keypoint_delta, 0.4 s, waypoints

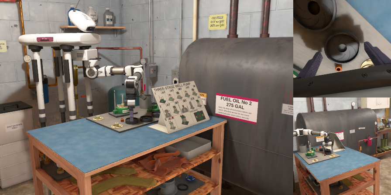R -103 493 1663, 0 100 0, 4 0 -100, 101. Base. Camera 542, 0 21 98, 100 1 0

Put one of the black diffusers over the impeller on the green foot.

R499515500502501499502500499
